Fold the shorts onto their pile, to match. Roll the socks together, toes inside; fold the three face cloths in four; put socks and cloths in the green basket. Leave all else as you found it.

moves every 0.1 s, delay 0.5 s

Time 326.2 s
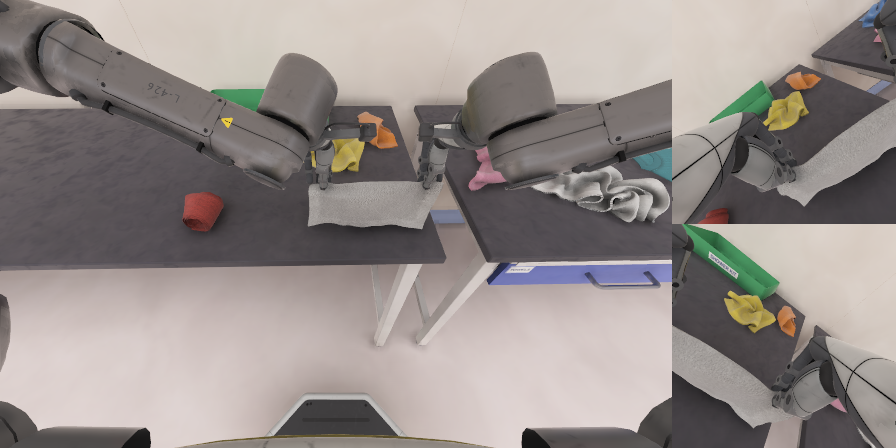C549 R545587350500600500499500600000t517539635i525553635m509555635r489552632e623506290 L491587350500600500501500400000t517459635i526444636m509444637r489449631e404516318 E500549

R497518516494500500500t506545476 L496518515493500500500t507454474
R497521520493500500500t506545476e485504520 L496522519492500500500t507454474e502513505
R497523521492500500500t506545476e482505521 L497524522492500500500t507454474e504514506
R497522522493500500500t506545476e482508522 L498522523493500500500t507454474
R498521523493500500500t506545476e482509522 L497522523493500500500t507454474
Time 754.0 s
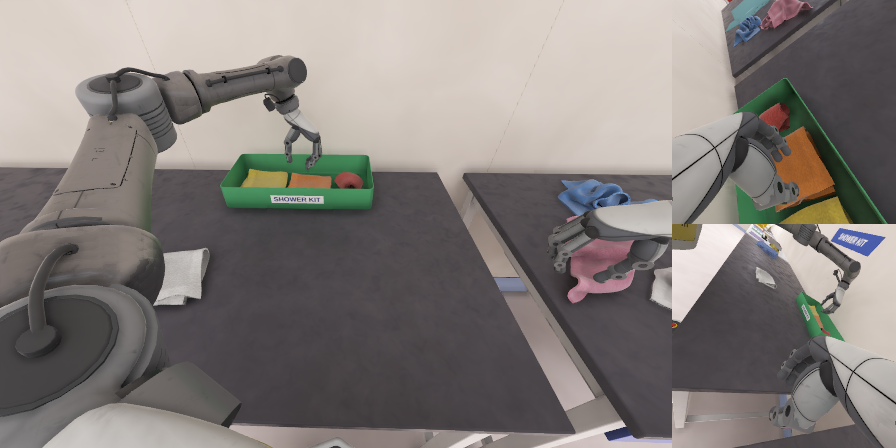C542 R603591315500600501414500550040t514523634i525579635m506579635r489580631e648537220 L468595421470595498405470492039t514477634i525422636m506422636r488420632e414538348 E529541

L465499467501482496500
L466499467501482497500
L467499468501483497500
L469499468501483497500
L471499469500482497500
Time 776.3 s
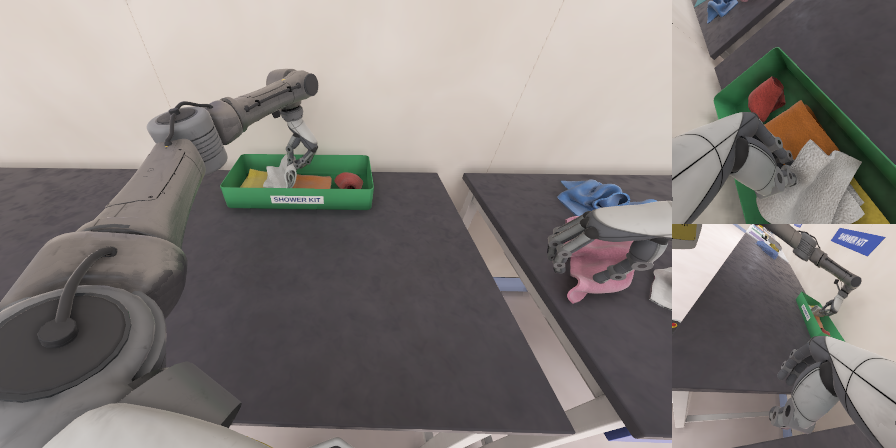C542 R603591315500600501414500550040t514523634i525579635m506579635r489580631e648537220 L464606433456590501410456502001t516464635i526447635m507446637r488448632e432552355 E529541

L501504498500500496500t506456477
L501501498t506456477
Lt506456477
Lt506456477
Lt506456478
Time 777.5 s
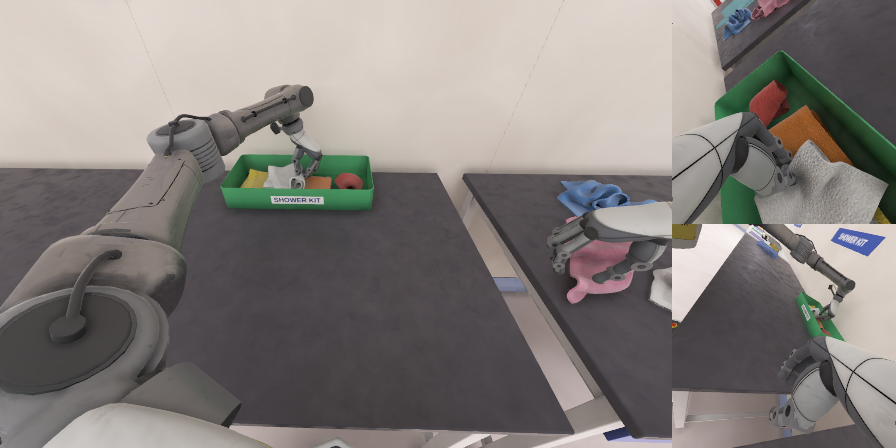C542 R604592315500600501414500550040t514523634i525579635m506579635r489580631e648537220 L470615433470595500405470502001t516463634i526447635m507446637r488448632e429557355 E529541

L502497499
L503497498t500498500i500502500
L503497498t500498500m500501500
L503497498i500501500
L503497498
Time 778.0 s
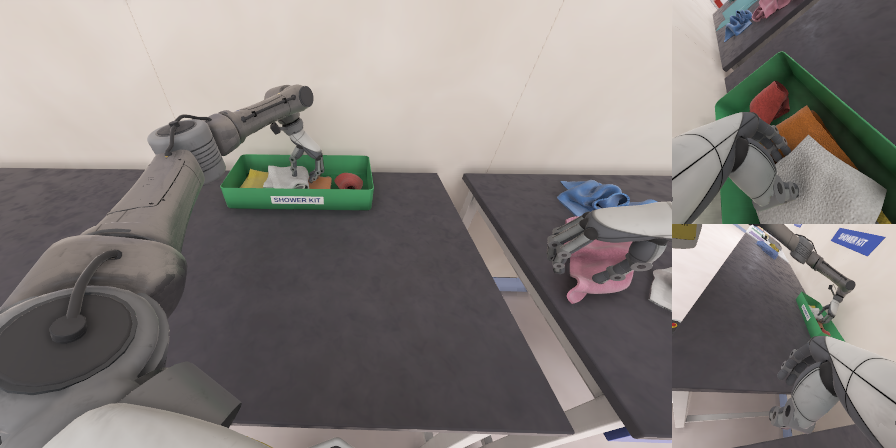C542 R603592315500600501414500550040t514523634i525579635m506579635r489580631e648537220 L470615433471596500404471502040t514478634i525421635m506421635r489424632e430557355 E529541

L504496498
L505494498
L505491498
L504488498
L501484498
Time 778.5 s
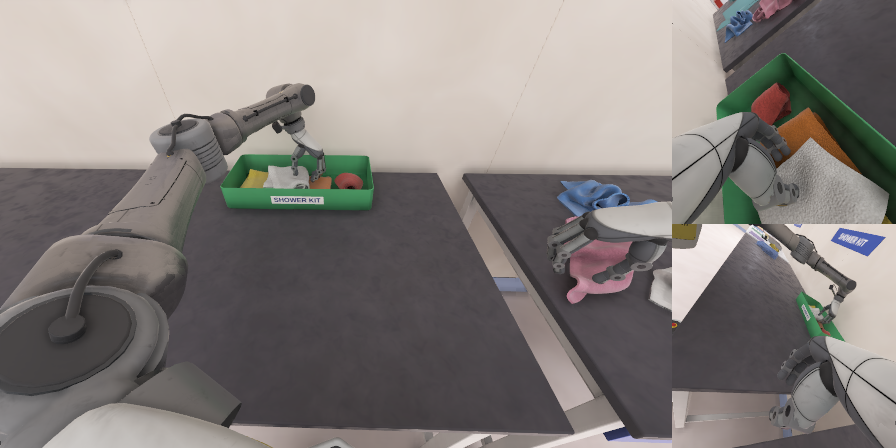C542 R603592315500600501414500550040t514523634i525579635m506579635r489580631e648537220 L472614433471596500404471502042t514478634i525420635m507420635r488420631e431557355 E529541

L499480497
L496478495
L493478493
L492483493
hold
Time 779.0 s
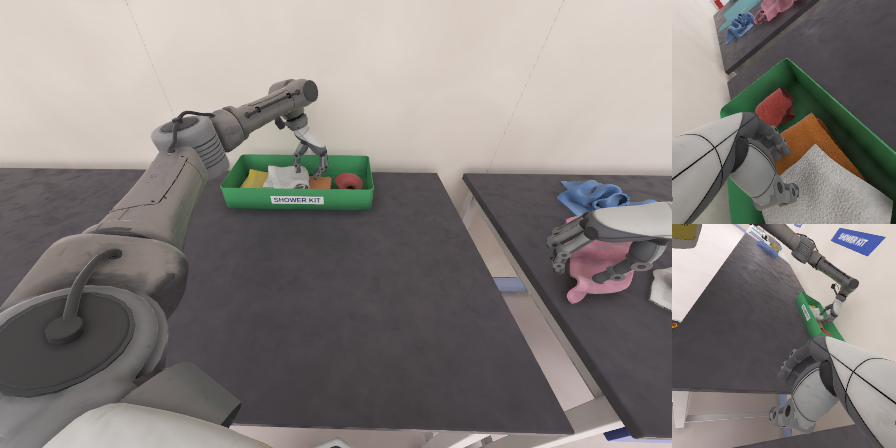C542 R603592315500600501414500550040t514523634i525579635m506579635r489580631e648537220 L474611433471596500404471502041t514478634i525420636m506420635r488420631e432556355 E529541

hold
hold
hold
hold
L493498494500500496500t500499500i500503500m500502500r500502500
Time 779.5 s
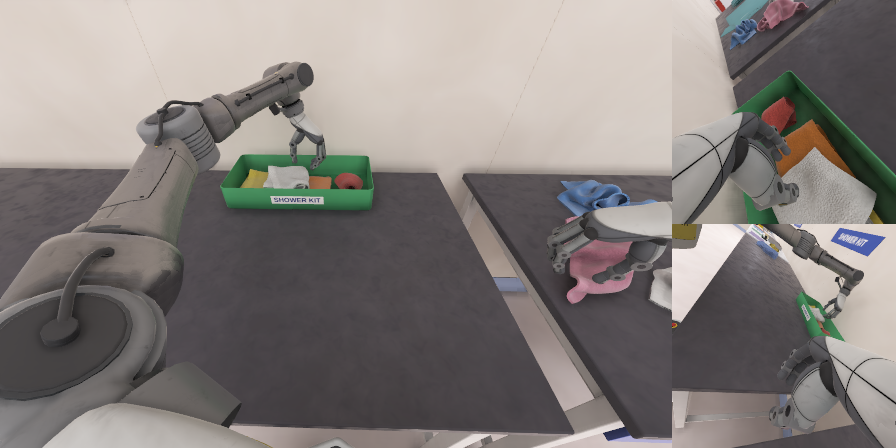C542 R603592315500600501414500550040t514523634i525579635m506579635r489580631e648537220 L472601431471596501404471502041t514478634i525420636m506420635r488420631e428551355 E529541

L486498491500500492500i500501500m500501500r500504500
L479499487500501488500t501489498i499507499m500503499e467502489
L476500485500501486500t500499500i500502500m500501500r500501500
L475500484499501485500i500501500r500501500
L477500485499501484500t500489498i500507499m500504500
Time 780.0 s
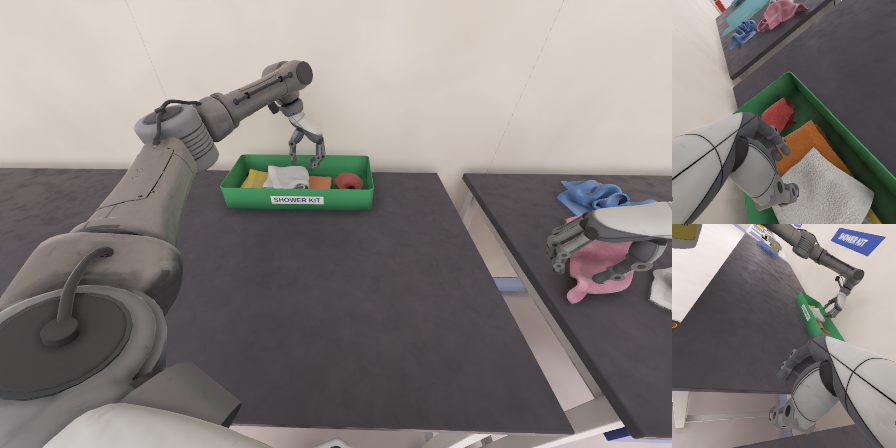C542 R603592315500600501414500550040t514523634i525579635m506579635r489580631e648537220 L472601431471596500404471502041t514478634i525420636m506420635r488420631e428551354 E529541

L479503485499500485500t500501500i500499500m500501500
L480505486499500486500t500496500i500502500m500502500
L480510486499500487500t499506501i500496500m500499500r500499500
L482514486499500487500i500498500
L483517487500500488500
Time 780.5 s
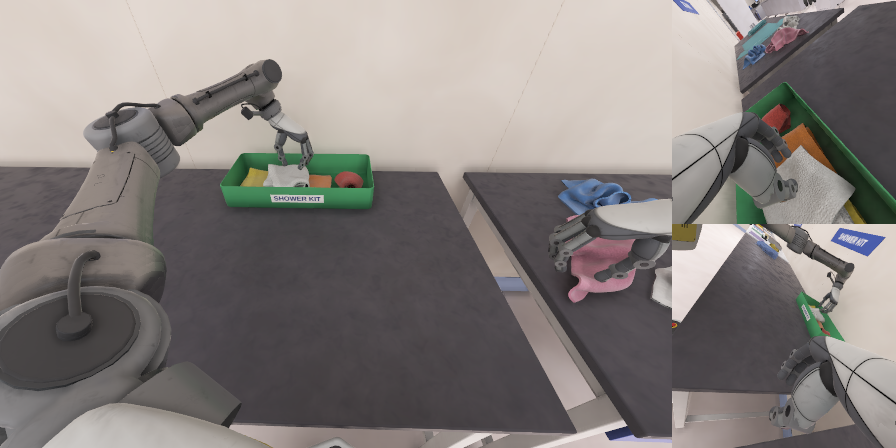C542 R604590315500600501414500550040t514523634i525579635m506579635r489580631e648537220 L464600426488599501401488503033t515473633i524425635m506423635r488424631e410551348 E529541

L486517489500500489500
L489514492499500491500
L493511494499500494500
L497505496500500497500
hold
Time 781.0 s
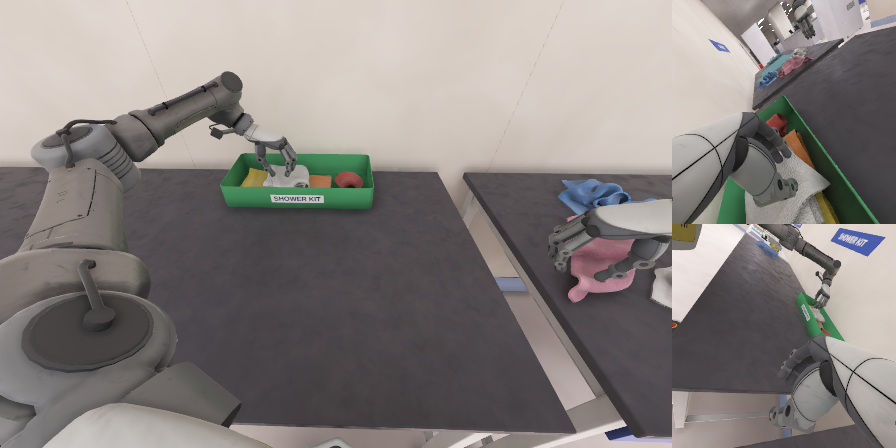C542 R604591315500600501414500550040t514523634i525579635m506579635r489580631e648537220 L454604418515599500401515503032t515473634i525425635m506424635r488424631e395555340 E529541

hold
hold
hold
hold
L501499499
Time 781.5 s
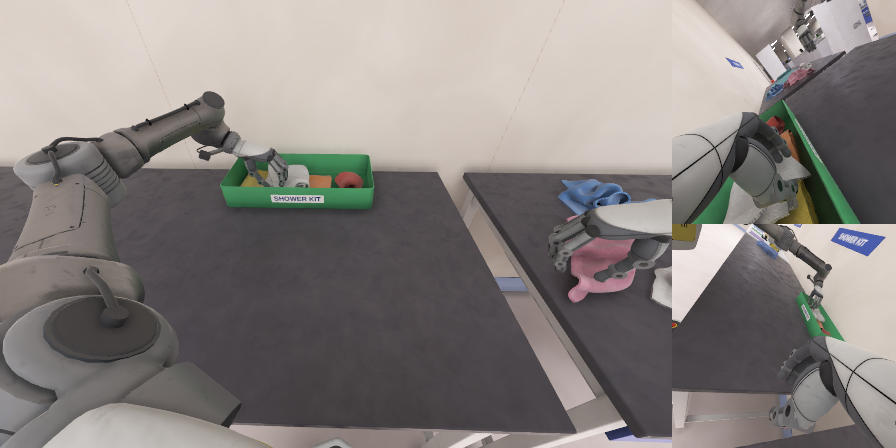C542 R604591315500600501414500550040t514523634i525579635m506579635r489580631e648537220 L449611415529596500404529503033t515474634i525425635m506424635r488423631e390560336 E529541

hold
L501499499
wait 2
L502502497499501498500
L503506496499501496500
L503509497499500494500
L503509499500500493500
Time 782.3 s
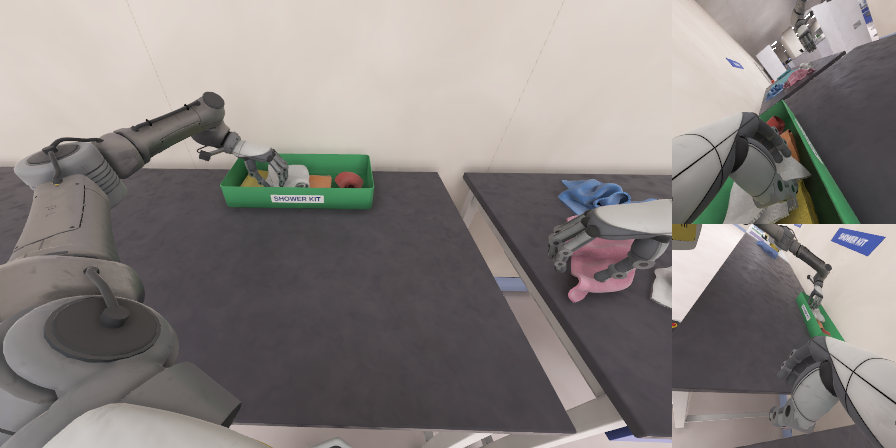C542 R604591315500600501414500550040t514523634i525579635m506579635r489580631e648537220 L449611415529596500404529503033t515474634i525425635m506424635r488423631e390560336 E529541

L503509499500500495500
L503506498500500497500e504505502
L502502498e504501503
L501500498500500499500
hold
hold
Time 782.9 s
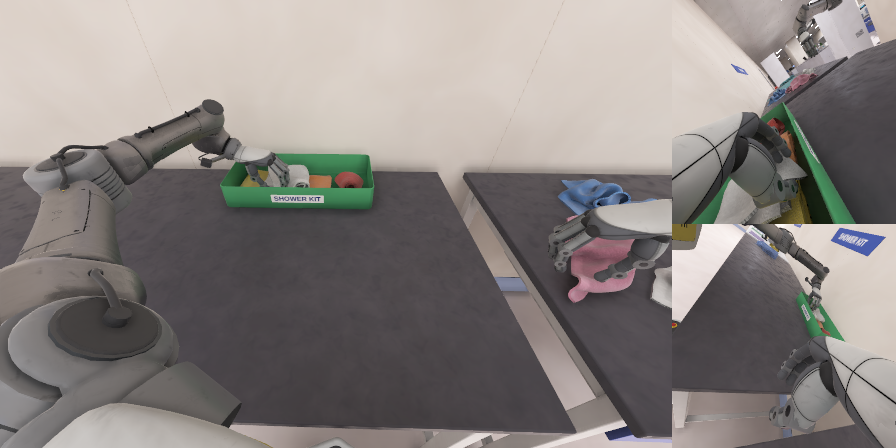C542 R604591315500600501414500550040t514523634i525579635m506579635r489580631e648537220 L451615414536593498407536503033t515474634i525425635m506424635r488423631e391564336 E529541

hold
L501498499501500498500i500501500m500501500r500502500
L501498500501500496500t501496500i500504500m500504500r500505500
L501499499500500495500t501492500i500508500m500508500r500505500
L502500499500500494500t500494499i500503500m500501500r500504500
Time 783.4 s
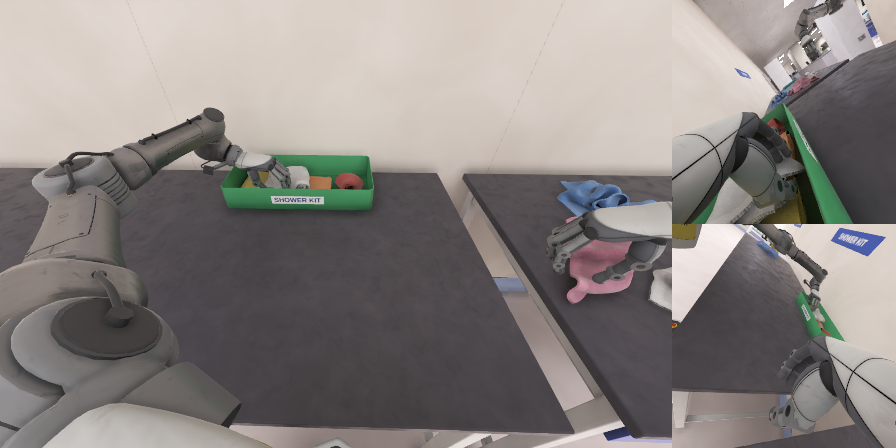C542 R604592315500600501414500550040t514523634i525579635m506579635r489580631e648537220 L451618414539592498408539503033t515474634i525425635m506424635r488423631e392566336 E529541

L503499499500500494500t502478494i499511497m500505498r500505500e504514501
L503499499500500495500t504465485i498519493m500510496r500506500
L504499498500500499500t504464483i498521492m500512496
L505496498500500503500t502475487m500509497r500504500
L506495498500500507500t502476487i498517493m499507498r500503500
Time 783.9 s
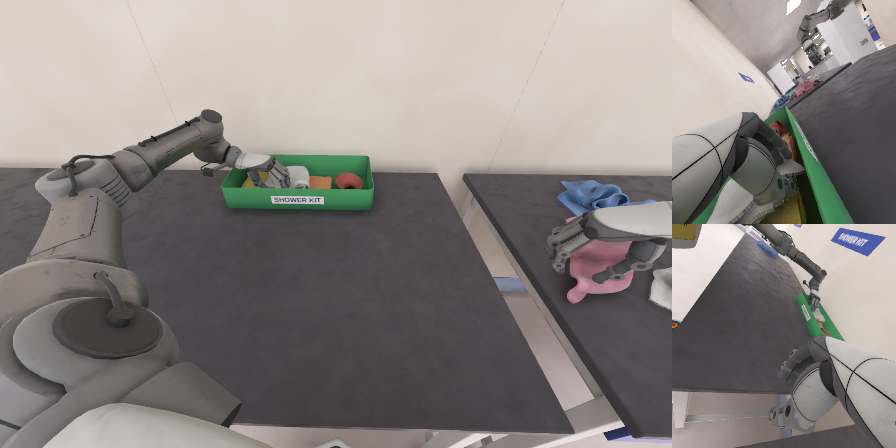C542 R604592315500600501414500550040t514523634i525579635m506579635r489580631e648537220 L452618414544590498410544503023t515469634i525430635m506429635r488428631e392568336 E529541

L506495498501500509500t502478489i498516494r500503500
L505497498501499509500t501483492i498514495m500505499
L503497499501499506500t500488496i498512497m500504500r500502500
L501497499500500503500t499494498i498509498m500502500r500502500
Lt499498500i499506499m500501501r500502500
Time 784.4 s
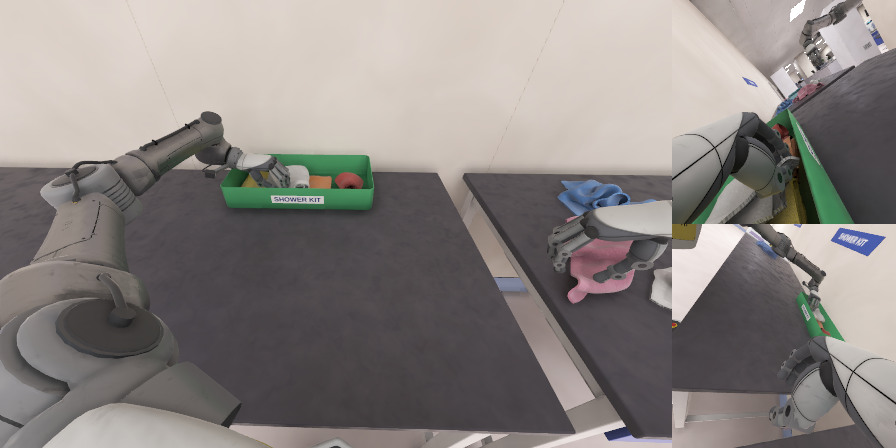C542 R604591315500600501414500550040t514523634i525579635m506579635r489580631e648537220 L454617414546589498411546503000t519452629i525437633m507437632r488435631e392570336 E529541

Lt499500501i499505499r500503500
Lt499502501i499503499r500502500
Lt499503501
Lt499503501i500501500m500500501r500501500
Lt499503501
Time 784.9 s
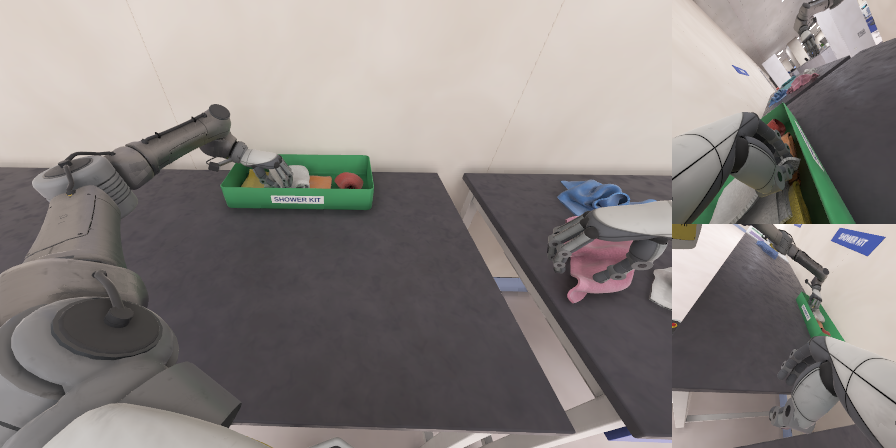C542 R604591315500600501414500550040t514523634i525579635m506579635r489580631e648537220 L455616414536593499407536503000t518453631i525437635m506438634r489439631e392566336 E529541

Lt499503501m500499500
Lm500499500r500501500
Li500499500
Lt500501501
hold
Lt500501500
Lt500501500
Lt501490497i499506499m500503499
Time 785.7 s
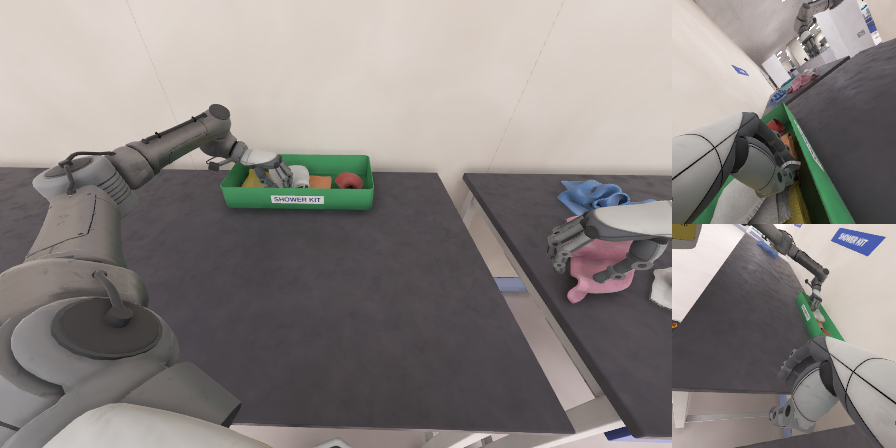C542 R604591315500600501414500550040t514523634i525579635m506579635r489580631e648537220 L455616414536593499407536503005t517459633i525439635m506438635r489441632e392566336 E529541

Lt502476490i498514495m500507497
Lt505464481i497520491m500511495
Lt505464480i497521490m499510496r500502500
Lt504465480m499509496
Lt504465480i497522489m499510495
Lt504465480i498523489r500501500
Lt504465480
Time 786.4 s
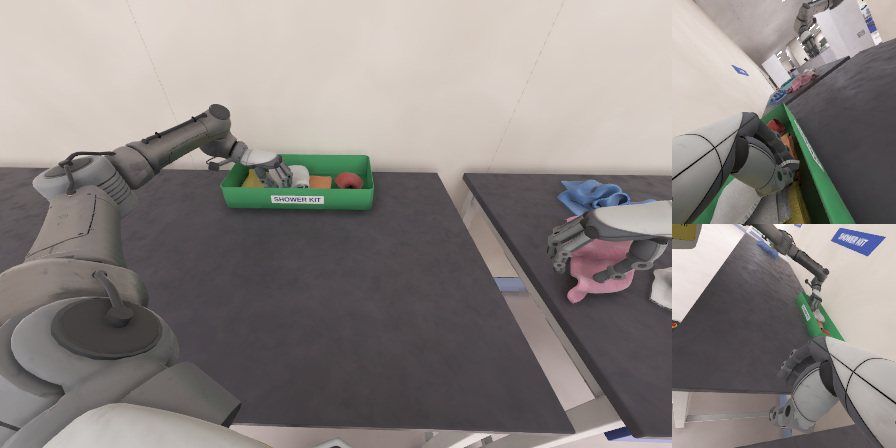C542 R604591315500600501414500550040t514523634i525579635m506579635r489580631e648537220 L455616414536593499407536503001t517457633i524440635m506440634r489441632e392566336 E529541

Lt504465480
Lt504466481i494521490
Lt504466480m500511495
Lt504466480
Lt504466480i495522489r500501500
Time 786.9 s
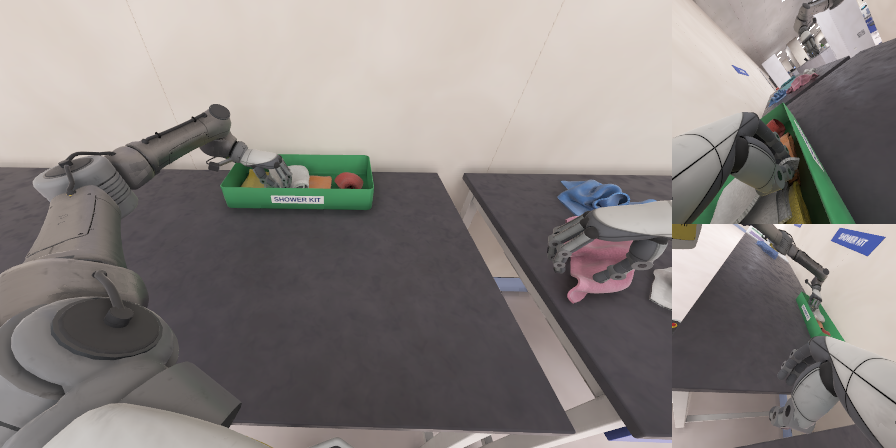C542 R604591315500600501414500550040t514523634i525579635m506579635r489580631e648537220 L455616414536593499407536503000t518455632i524439635m506441634r489444631e392566336 E529541

Lt504466480
Lt504466480m499512495
L500498499t504466480i496523489
L500495499500500501500t504466481
L500491499500501502500t504466481
